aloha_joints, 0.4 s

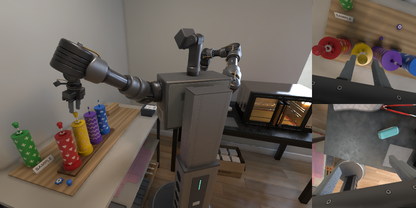R joints 126 38 -130 87 -76 28 133, 564 -386 1114, 0 0 -100, 0 -100 0, 110. L joints 47 141 -47 129 -71 18 -20, 145 640 1169, 11 22 -97, 89 -46 0, 37. Torso joints 774. Base. Camera -647 370 1532, 88 -21 -43, -24 -97 0
[0.818, 2.459, -0.822, 2.250, -1.240, 0.321, -0.357, 0.33, 2.194, 0.657, -2.263, 1.513, -1.321, 0.495, 2.319, 1.00, 0.774, 0.000, 0.000, 0.000]

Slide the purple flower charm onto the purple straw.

[0.601, 2.392, -0.567, 2.181, -1.231, 0.413, -0.314, 0.46, 2.193, 0.655, -2.263, 1.512, -1.321, 0.495, 2.320, 1.00, 0.774, 0.000, 0.000, 0.000]
